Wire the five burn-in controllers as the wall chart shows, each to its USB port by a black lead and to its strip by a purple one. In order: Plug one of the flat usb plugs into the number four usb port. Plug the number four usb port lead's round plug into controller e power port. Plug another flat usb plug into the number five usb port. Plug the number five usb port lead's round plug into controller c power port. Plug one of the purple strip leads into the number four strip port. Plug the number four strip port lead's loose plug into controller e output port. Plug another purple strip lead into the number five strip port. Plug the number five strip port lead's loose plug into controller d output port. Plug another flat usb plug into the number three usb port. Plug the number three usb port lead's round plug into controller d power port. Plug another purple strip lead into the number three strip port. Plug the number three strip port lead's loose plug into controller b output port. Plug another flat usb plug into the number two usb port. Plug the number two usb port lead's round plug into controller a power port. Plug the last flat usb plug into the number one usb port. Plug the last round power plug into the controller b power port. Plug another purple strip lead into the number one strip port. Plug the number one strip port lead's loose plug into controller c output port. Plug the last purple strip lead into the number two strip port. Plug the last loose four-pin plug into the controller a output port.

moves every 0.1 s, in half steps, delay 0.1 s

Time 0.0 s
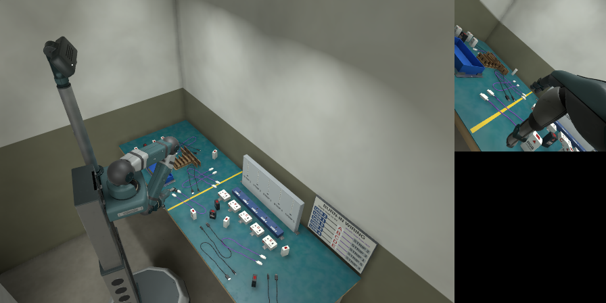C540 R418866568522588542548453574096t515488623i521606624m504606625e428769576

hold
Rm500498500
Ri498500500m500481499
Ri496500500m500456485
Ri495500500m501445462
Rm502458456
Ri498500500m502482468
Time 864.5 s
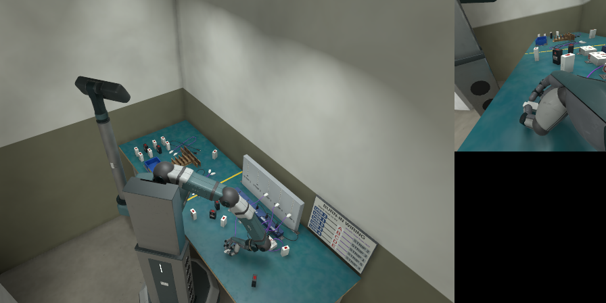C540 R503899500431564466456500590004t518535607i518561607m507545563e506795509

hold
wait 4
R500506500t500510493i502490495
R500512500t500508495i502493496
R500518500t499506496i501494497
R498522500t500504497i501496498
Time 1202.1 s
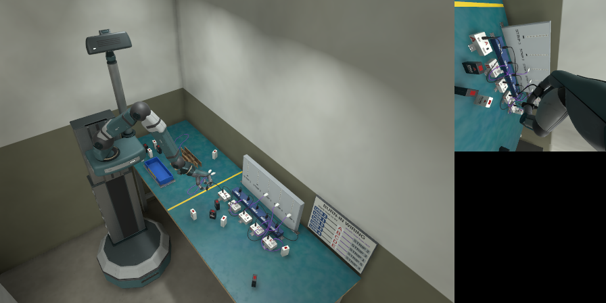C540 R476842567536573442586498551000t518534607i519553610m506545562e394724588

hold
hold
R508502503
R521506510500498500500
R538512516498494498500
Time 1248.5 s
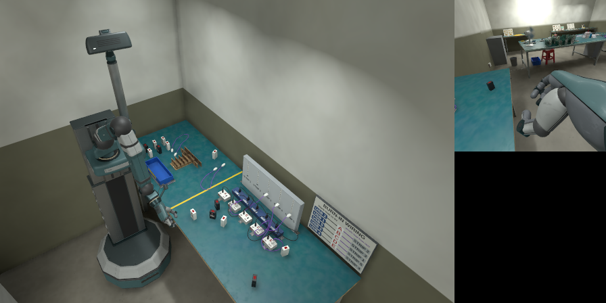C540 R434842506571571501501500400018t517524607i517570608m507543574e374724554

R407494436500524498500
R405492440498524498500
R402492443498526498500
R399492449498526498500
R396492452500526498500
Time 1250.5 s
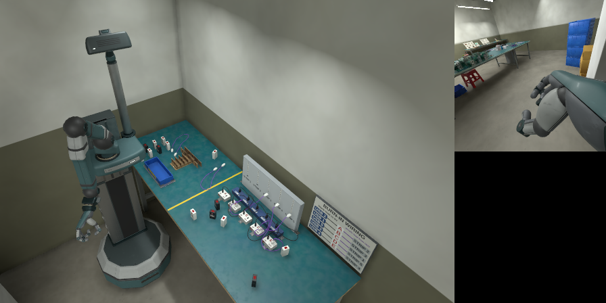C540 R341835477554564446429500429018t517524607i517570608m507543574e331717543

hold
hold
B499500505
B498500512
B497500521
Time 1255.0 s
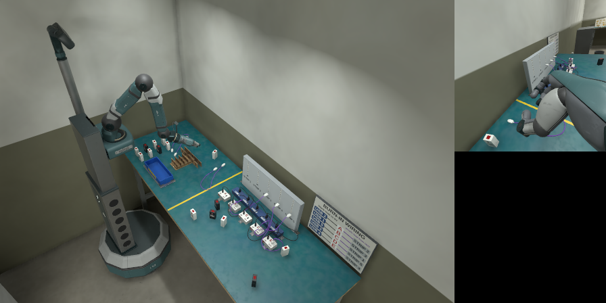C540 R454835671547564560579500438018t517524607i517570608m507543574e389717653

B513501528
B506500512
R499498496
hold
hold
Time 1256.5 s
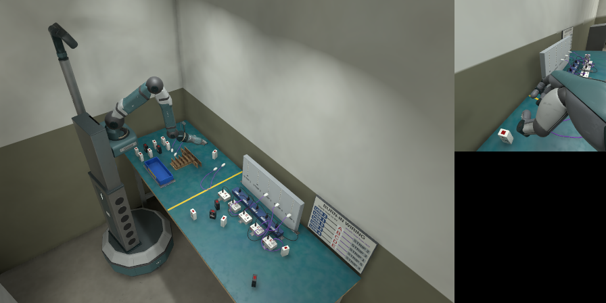C540 R467848680545564562581500441018t517524607i517570608m507543574e402730660

R570574495
R570574493
R568574493500504500500
R564576492
R556576493
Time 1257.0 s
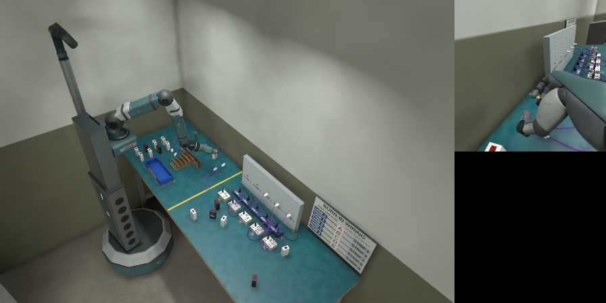C540 R485868680546564561579500439018t517524607i517570608m507543574e413752660

R542574493
R530574493500502500500
R515576492
R507574495
R501564496
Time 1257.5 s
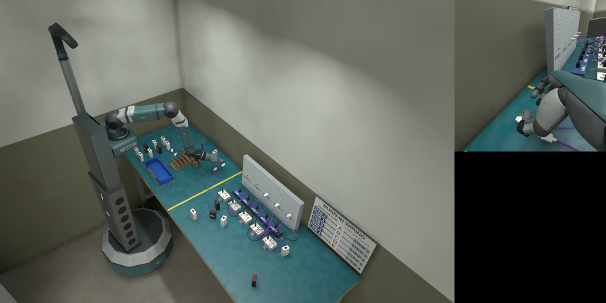C540 R492888679547564561579501438018t517524607i517570608m507543574e418772660

R499554496
R499538496
R500524498
R500512498
hold
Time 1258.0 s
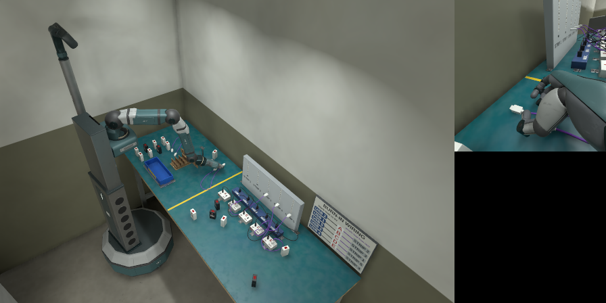C540 R492897679547564560579500438018t517524607i517570608m507543574e418781660

hold
hold
R506502503
R513506508500498500500
R520512515
R525518520500496500500
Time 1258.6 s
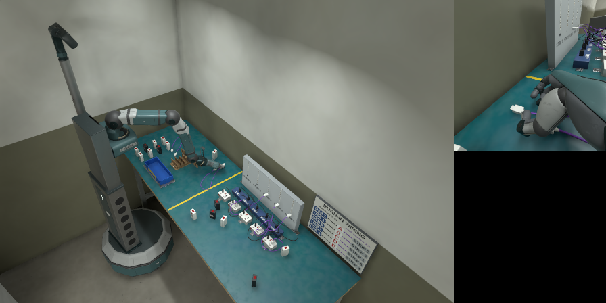C540 R494899680547564561579500439018t517524607i517570608m507543574e418784661

R527520521
R521522518
R514522511500498500500
R506522503
R502516500
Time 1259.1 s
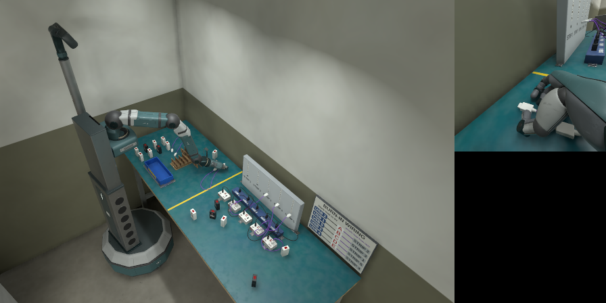C540 R499904684545564562580500441018t517524607i517570608m507543574e417792662

R500512498
hold
Rm500501500
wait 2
Rt500505500i500495500
hold
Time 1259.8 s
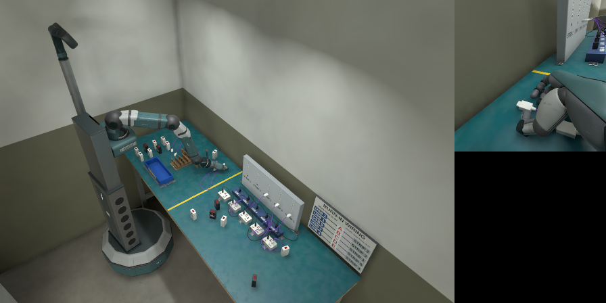C540 R499905684546565561580500441018t517524607i517570608m506543573e417793662

Ri500495500
Ri500495500
Rt500502500i501495500
Rt500502500i501495500
Rt500503500i501495500
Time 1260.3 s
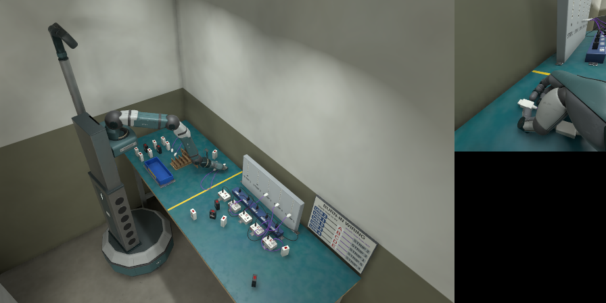C540 R499905684546565561580500441009t517529607i518562608m506543573e417793662

Rt500503500i500495500
Rt500499500i500499500
Rt500502498i500497498
Rt500505497i501495497m500500497
Rt500507497i501494497
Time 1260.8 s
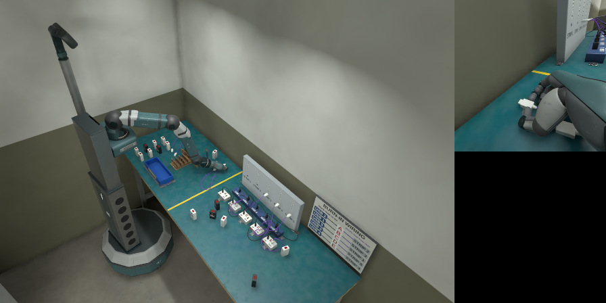C540 R499905684546565561580499441006t518531606i518559608m506543573e417793662

Rm500500497
Ri501493497m500500497
Rm500500497
Rm500500497
hold
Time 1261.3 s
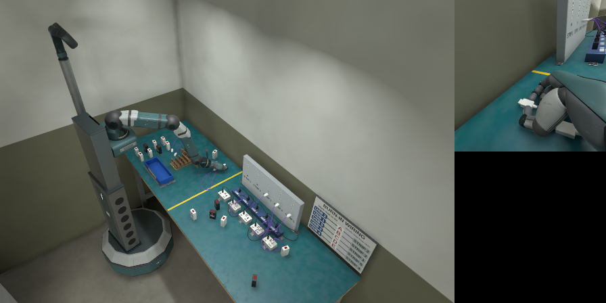C540 R499905684546564561580500441004t518532606i518559608m506544569e417793662

Rt500505498m500500497
hold
hold
Rm500500497
R498500502
R498498502
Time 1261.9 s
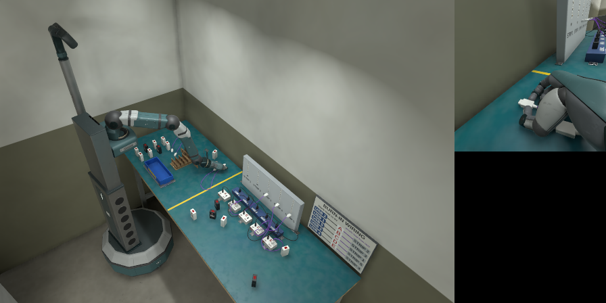C540 R499905684546564561580500440004t518532607i518559608m506544565e417793662

R500498502m500501498
Rt500504498i501494497
Rt500502499i501496498m500500501
Rm500499502
R500498500t500503498i501494497m500499503
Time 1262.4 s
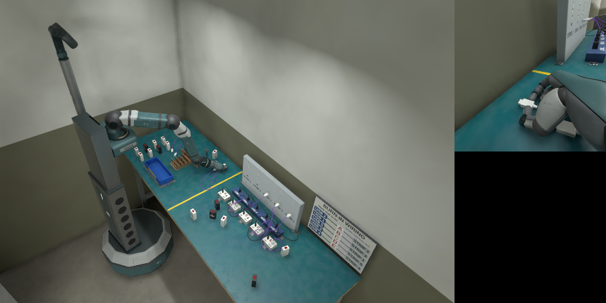C540 R499905684545564562580500441005t518532607i518559608m506545563e417793662

R500490500t501507496i502490495m500500503
R500484500t501512494i502486493m500500501
R500478500t501513493i503486492m500501499
R498476500i503485491m500501498
R500476500m500501498
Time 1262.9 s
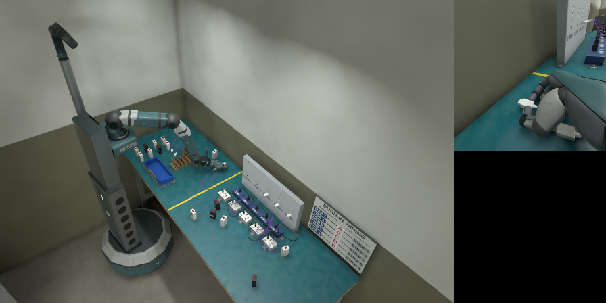C540 R499902684545564562580500440004t518532607i518559609m506545565e418788662

R500482500m500500498
hold
hold
hold
hold
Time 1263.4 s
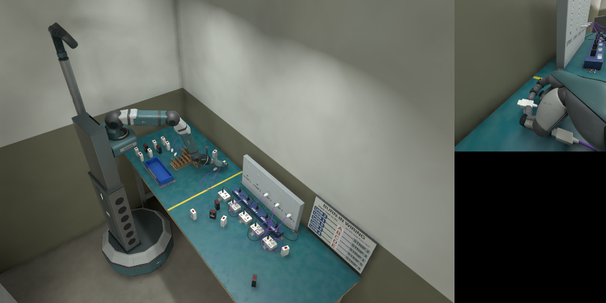C540 R499899684545564562580500440004t517533606i520559609m506545563e418786662

R500488500
R500472500
R500450500
R500432500
R498412498500500500500t503514493i501484490
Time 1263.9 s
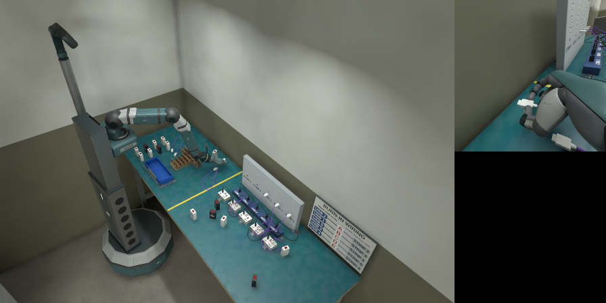C540 R499889684546564561580500440004t517533606i520559609m506545563e418776662

R495402493t503517491i501482488
R487402482500502502500t504520488i503479485
R477410468499504504500t503523486i504477483
R465418454497506506500t504525484i505475481
R459422444497508506500t504527481i506474478
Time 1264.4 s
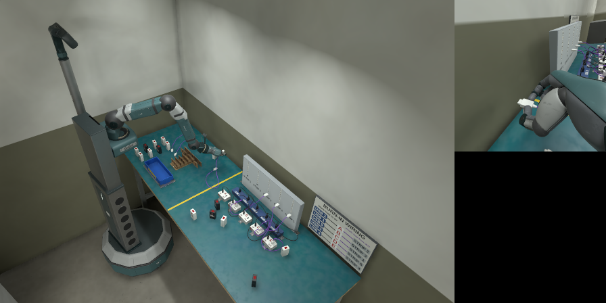C540 R494865677546566559578501438004t518533607i518559609m506545563e413751658

R453424442497508506500
R451426441497508506500
R449426441497508508500
R447426443497510508500
R444426444499510508500
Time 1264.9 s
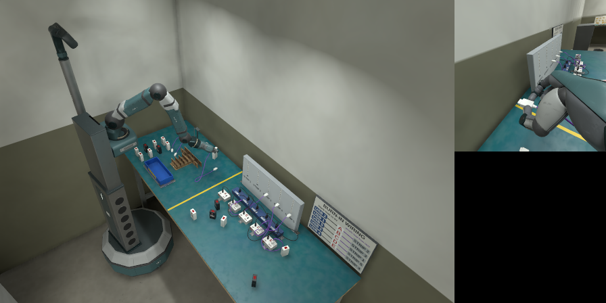C540 R481845661547570554573503432004t518533607i518559609m506545563e401728650

R444426446499510508500
R444424448497508508500
R445422450497508508500
R450418457499508508500
R461412467499506508500
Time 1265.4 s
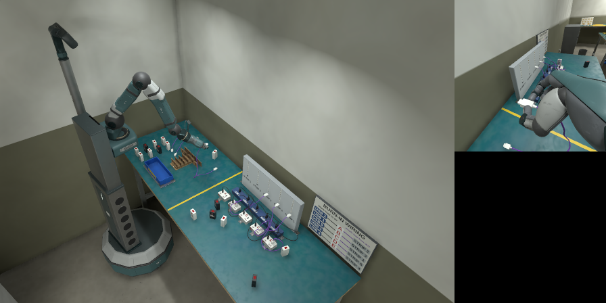C540 R467825648547573549567506426004t518533607i518559609m506545563e381709645

R475404480497502508500
R486398489496500510500
R495394495498498510500
R500390498498498510500
R502390500498498510500t503526482i506475480
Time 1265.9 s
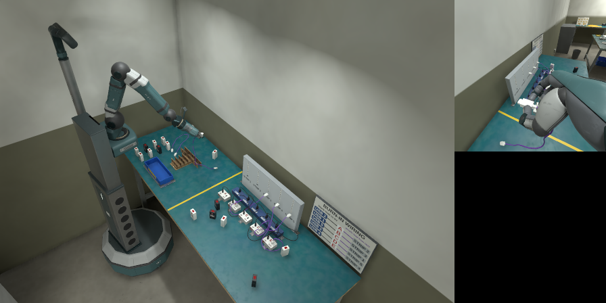C540 R463799645542578547566510425004t519533607i518559609m506545563e355697647

R502390500498496510500t503524484i506477482
R502392500497496508500
R504392501499496508500t503526481i506475479
R502398500499498508500t503523485i506477483m500501499
R502404502499498506500t502519488i505480486m500501498
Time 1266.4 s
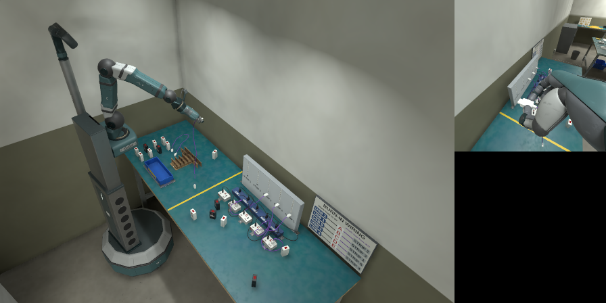C540 R463771645535581547567514427004t519533607i518559609m506545563e341695648

R502414502t501515491i503484490
R502422502500498502500t501513492i503486491
R498430502500498502500m500500501
R495438505497496504500
R486450510495492507500
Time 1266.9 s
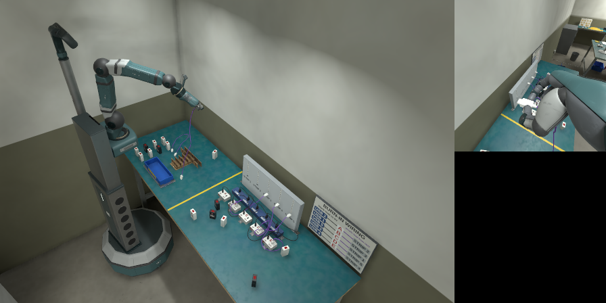C540 R462751645532583546568514428005t519533607i519559609m506546562e336695649

R477464514492486513500
R466478519489482516500
R460488524489478518500
R457494525489474520500
R457496525488474522500t501516491i503483489m500499501
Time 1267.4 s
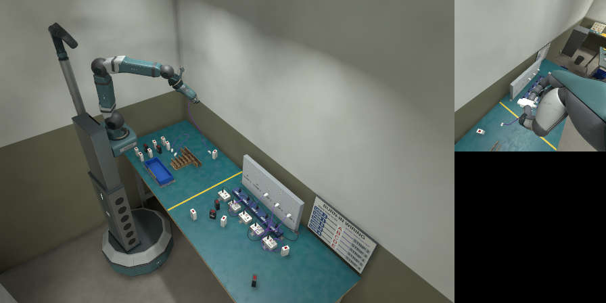C540 R452745650512590542577519439005t519533607i519559609m506546562e333695649

R458498523488472522500t502519489i504481487
R456498523488472522500t502521487i504479484
R454498523490472523500t503524484i506477482
R456498521490472523500t503526482i506475480
R456498519490470521500t503527481i506474479
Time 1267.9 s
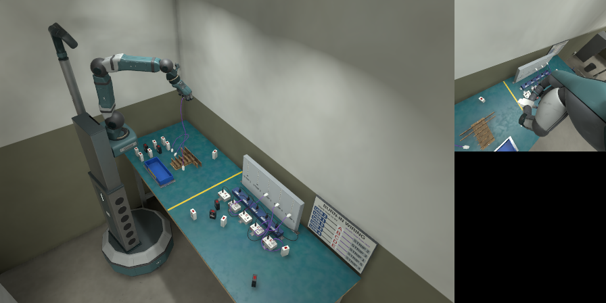C540 R439745655484593532585529457004t519533607i518559609m506545563e333695649

R456500519490470521500
R454500519492472521500
R456498519492472521500
R457498517494470521500
R457500515495470519500
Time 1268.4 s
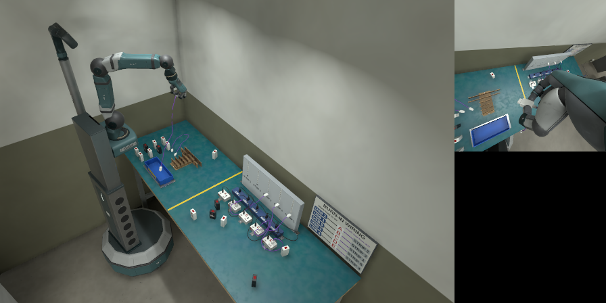C540 R427745659461590518588543478004t519533607i518559609m506545563e332695649

R459500514495474517500
R466500511497478516500
R476500508498484512500
R485500506499490508500t502524483i505476481m500500499
R493500503499494504500t502520487i505479485m500501498
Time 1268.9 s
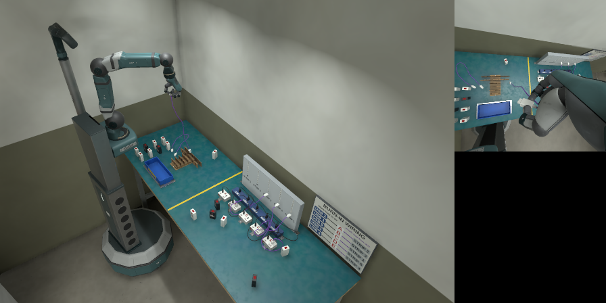C540 R418745661448585507585552492004t519533607i518559609m506545563e332695649

R498500500500498502500t501517490i504482488
R500500500t500513492i503485490
hold
hold
Rm500499501
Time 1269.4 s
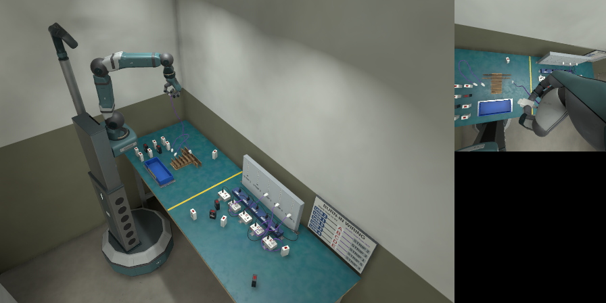C540 R418745661447585507584553492005t518533607i518559609m506546561e333695649

hold
B500500499
B501500490
B503500476
B506500460
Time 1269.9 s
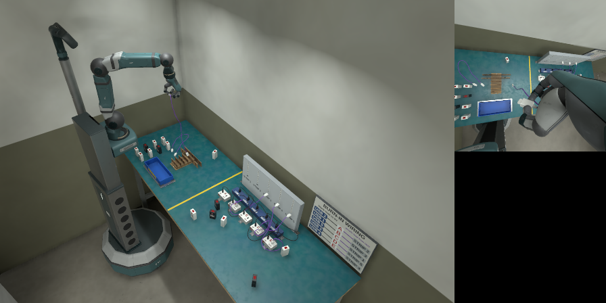C540 R419744659448585508584553490004t518533607i518559609m506545562e333695649

R502500498 B508500448
B509500437
B509499430
R500500498 B510499426
B510499426
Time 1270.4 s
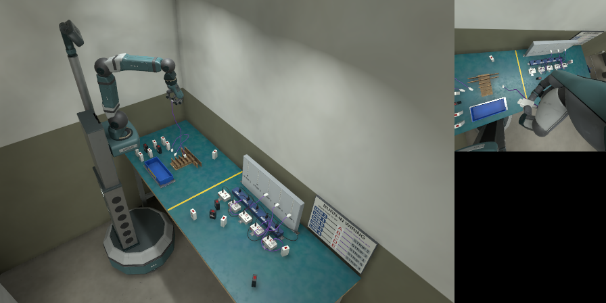C540 R425745639451585520580553471004t518533607i518559609m506545562e339695649

B509499429
B508499435
B508499444
B506500456
B504500471
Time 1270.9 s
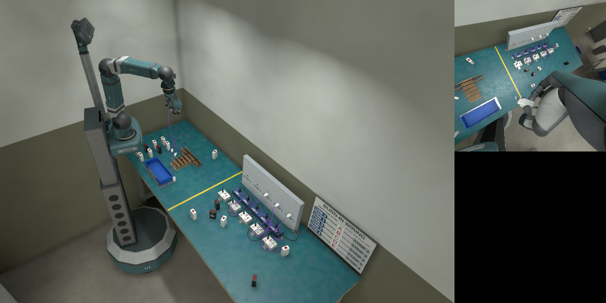C540 R426745620456585530572553455004t518533607i518559609m506545562e344695648

B502500487
R498498502 B502500503
B504500519
B508500536
R502500502 B512500550
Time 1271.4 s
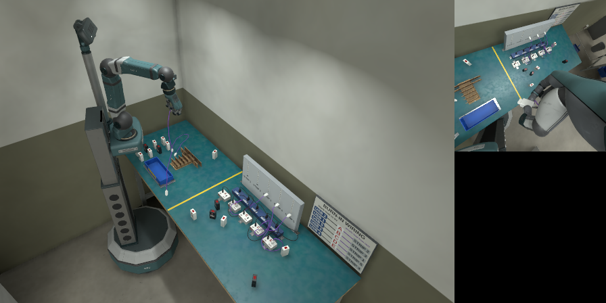C540 R428744622456585529572553456004t518533607i518559609m506545562e346695649

B515501562
R502500502 B517501570
R500500502 B518501574
B517501573
B516501570
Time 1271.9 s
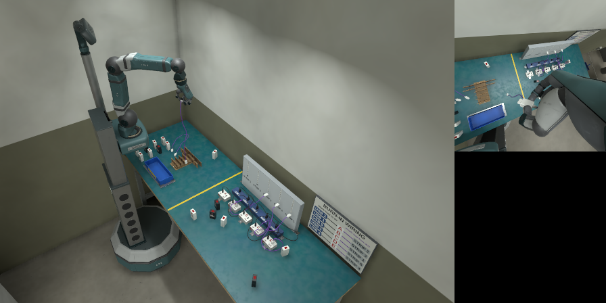C540 R439745650450585518581553475004t518533607i518559609m506545562e352695656

B515501562
B512501550
B509500536
B505500520
R499500496
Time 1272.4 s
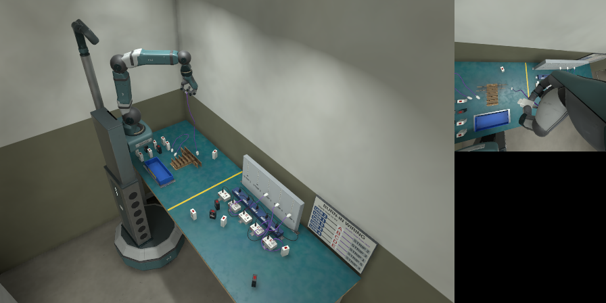C540 R441745669448585509584553488004t518533607i518559609m506545562e355695661

hold
hold
hold
hold
B500500500
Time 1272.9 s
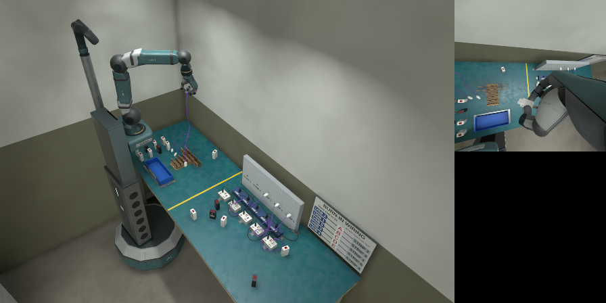C540 R441745669448585509584553488004t518533607i518559609m506545562e355695661

hold
hold
hold
hold
hold
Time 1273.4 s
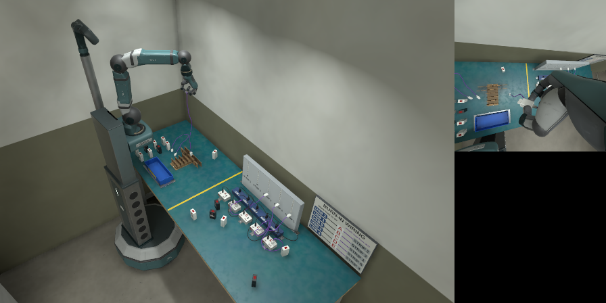C540 R441745669448585509584553488004t518533607i518559609m506545562e355695661

hold
hold
hold
hold
hold
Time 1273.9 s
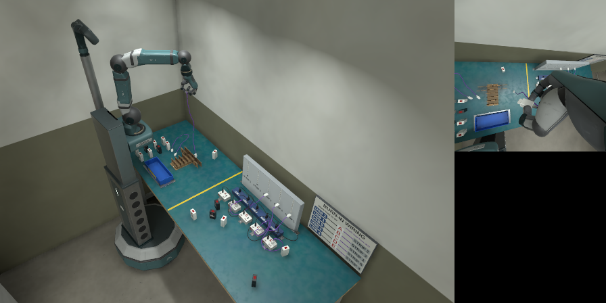C540 R441745669448585509584553488004t518533607i518559609m506545562e355695661

hold
hold
hold
R490504500500498500500
R478510500
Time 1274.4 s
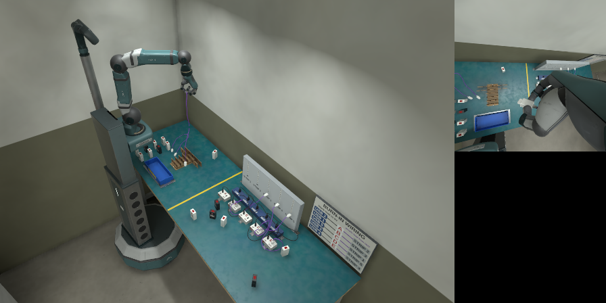C540 R441745669448585509584553489004t518533607i518559609m506545562e355695661

R465518502500496500500
R459524501500494500500
R463528502
R469530501500496500500
R484530499t499513493
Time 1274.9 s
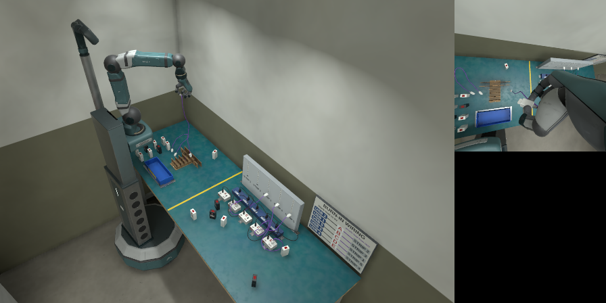C540 R431751669448585507584553492004t518533607i518559609m506545562e345695660

R494530499
R500530500
R500534500
R498546500
R496562497
